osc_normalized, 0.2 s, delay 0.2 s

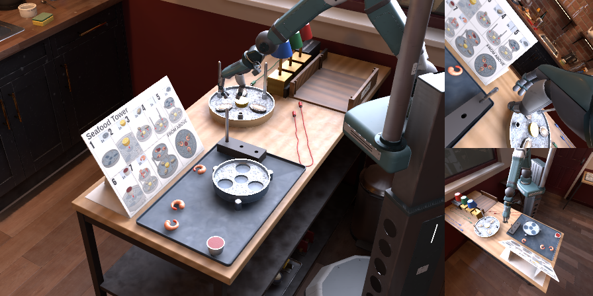R 456 427 1061, 0 -1 -100, 70 72 -1, 26, tips 15 27 124, 24 68 126, 6 68 125. Base. Camera -990 1106 2016, 73 -33 -60, -41 -91 -1

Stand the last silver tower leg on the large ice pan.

[-0.017, 0.024, -0.009, -0.002, -0.001, 0.013, 0.46, 0.000, 0.000, 0.000, 0.000, 0.000, 0.000, 0.000, 0.000, 0.000, 0.000, 0.000, 0.000]
